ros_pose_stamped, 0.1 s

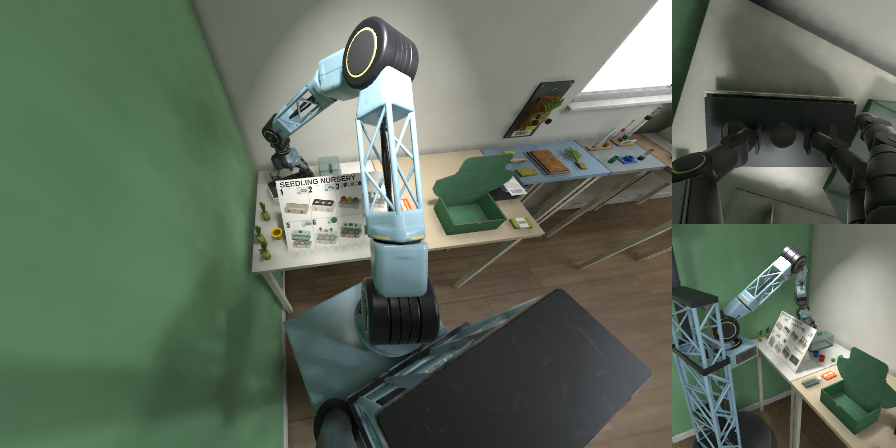R 797 2 91, 15 -7 -99, 2 -100 7, 64, tips 0 -45 176, 30 95 177, 0 43 178, -30 94 176. Base. Camera 4 170 843, 51 -26 -82, -46 -89 0
pose: {position: {x: 0.7968, y: 0.0017, z: 0.0906}, orientation: {x: 0.996, y: 0.012, z: 0.075, w: 0.035}}
gripper: {position: 0.0642}
thumb: {thumb_x: 0.0000, thumb_y: -0.0449, thumb_z: 0.1757}
index: {index_x: 0.0303, index_y: 0.0945, index_z: 0.1766}
middle: {middle_x: 0.0000, middle_y: 0.0426, middle_z: 0.1780}
ring: {ring_x: -0.0303, ring_y: 0.0945, ring_z: 0.1762}
base: {forward: 0.0000, left: 0.0000, turn_left: 0.000}

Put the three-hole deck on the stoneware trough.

pose: {position: {x: 0.7996, y: 0.0026, z: 0.0905}, orientation: {x: 0.996, y: 0.013, z: 0.076, w: 0.035}}
gripper: {position: 0.0497}
thumb: {thumb_x: 0.0000, thumb_y: -0.0298, thumb_z: 0.1736}
index: {index_x: 0.0303, index_y: 0.0944, index_z: 0.1767}
middle: {middle_x: 0.0000, middle_y: 0.0202, middle_z: 0.1738}
ring: {ring_x: -0.0303, ring_y: 0.0942, ring_z: 0.1763}
base: {forward: -0.0001, left: 0.0000, turn_left: 0.000}
